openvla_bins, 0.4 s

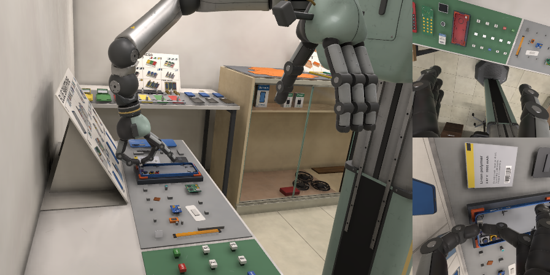R -185 76 985, 13 93 33, 95 -22 24, 2, tips 0 -12 129, 23 91 138, 0 8 131, -23 91 138. L 154 -46 491, -9 95 30, -44 -31 84, 126, tips 0 76 145, 23 -74 147, 0 -74 147, -23 -74 147. Base. Camera 1282, 9 -95 -30

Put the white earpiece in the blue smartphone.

128 131 129 127 129 126 0 128 128 128 128 128 128 128 128 128 128 128 128 128 128 128 128 128 128 255 128 128 128 128 128 128 128 128 128 128 128 128 128 128 128
